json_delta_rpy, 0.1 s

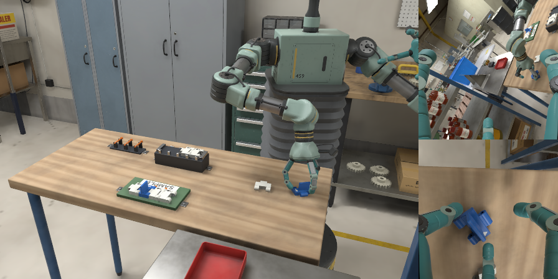R 562 -97 939, 31 6 -95, 63 -76 16, 77, tips 0 -47 146, 40 23 146, -40 23 146. L 377 221 1320, 49 -86 -12, -83 -42 -37, 142, tips 0 82 147, 71 -41 147, -71 -41 147. Base. Camera 1535 -383 1571, -90 -2 -43, -2 100 -1

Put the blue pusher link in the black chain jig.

{"right": {"position": {"x": 0.2, "y": -0.2, "z": -3.4}, "grip": 0.52, "thumb": {"thumb_x": 0.0, "thumb_y": 2.2, "thumb_z": 0.0}, "index": {"index_x": -3.3, "index_y": -2.2, "index_z": 0.0}, "middle": {"middle_x": 3.2, "middle_y": -2.2, "middle_z": 0.0}}}
